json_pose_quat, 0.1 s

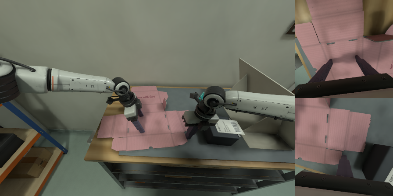R 421 -204 23, -1 8 -100, 8 -99 -8, 0. L 499 32 26, 2 -29 -96, 100 8 0, 94. Base. Head 0 42. Camera 151 0 520, 74 0 -67, 0 -100 0
{"right": {"position": [0.421, -0.204, 0.023], "rotation": [0.041, -0.998, -0.042, 0.001], "gripper": 0.000}, "left": {"position": [0.499, 0.032, 0.026], "rotation": [0.107, 0.670, 0.728, -0.099], "gripper": 0.094}, "base": [0.000, 0.000, 0.000], "head": [-0.001, 0.734]}

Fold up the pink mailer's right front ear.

{"right": {"position": [0.422, -0.202, 0.026], "rotation": [0.120, -0.992, -0.042, 0.007]}, "left": {"position": [0.499, 0.033, 0.011], "rotation": [0.106, 0.671, 0.727, -0.098]}, "base": [0.000, 0.000, 0.001]}
